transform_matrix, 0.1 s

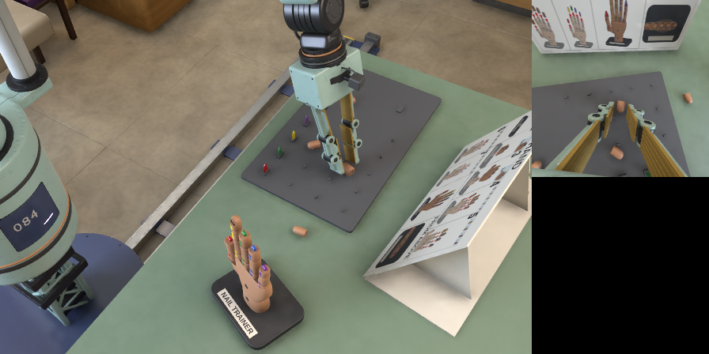R 641 460 45, 29 -9 -95, -30 -96 0, 32. Base. Camera 972 -275 968, -37 51 -78, 84 55 -5
matrix: 0.908 -0.296 0.295 0.641 -0.281 -0.955 -0.093 0.460 0.309 0.002 -0.951 0.045; gripper: 0.032
base: 0.000 0.000 0.000

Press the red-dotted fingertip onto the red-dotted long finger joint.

matrix: 0.908 -0.295 0.299 0.643 -0.281 -0.955 -0.090 0.459 0.312 -0.002 -0.950 0.039
